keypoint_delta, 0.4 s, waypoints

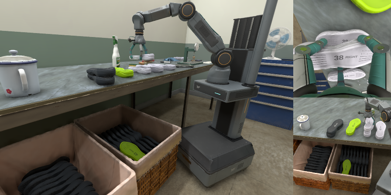R -54 79 1134, 0 100 3, -28 -2 96, 97, tips 0 -51 147, 51 21 147, -58 26 147. Camera 979, 1 33 94, 100 -3 0

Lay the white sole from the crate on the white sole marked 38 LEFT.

R484548514496501514503501487t500502500i478496498m525493500
